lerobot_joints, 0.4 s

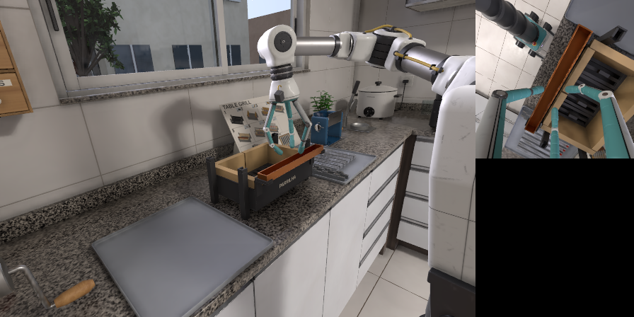R joints 112 32 -95 98 -72 100 -120, 455 -73 178, -7 -10 -99, 99 10 -8, 52, tips 0 -33 199, 28 16 199, -28 16 199. Torso joints 338. Base. Camera -21 456 421, 77 -54 -35, -59 -80 -7
{"j1.pos": 112.5, "j2.pos": 31.9, "j3.pos": -95.3, "j4.pos": 98.1, "j5.pos": -71.7, "j6.pos": 99.8, "j7.pos": -119.7, "grip.pos": 30, "thumb_x.pos": 0.0, "thumb_y.pos": -32.9, "thumb_z.pos": 199.2, "index_x.pos": 27.9, "index_y.pos": 16.3, "index_z.pos": 199.1, "middle_x.pos": -28.0, "middle_y.pos": 16.4, "middle_z.pos": 199.4, "t1.pos": 338.5, "forward.pos": 0.0, "left.pos": 0.0, "turn_left.pos": 0.0}

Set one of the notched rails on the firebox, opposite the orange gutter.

{"j1.pos": 114.6, "j2.pos": 38.4, "j3.pos": -95.6, "j4.pos": 94.5, "j5.pos": -70.8, "j6.pos": 101.9, "j7.pos": -110.4, "grip.pos": 30, "thumb_x.pos": 0.0, "thumb_y.pos": -33.6, "thumb_z.pos": 199.3, "index_x.pos": 27.8, "index_y.pos": 16.4, "index_z.pos": 199.2, "middle_x.pos": -27.8, "middle_y.pos": 16.5, "middle_z.pos": 199.4, "t1.pos": 338.4, "forward.pos": 0.0, "left.pos": -0.2, "turn_left.pos": 0.0}
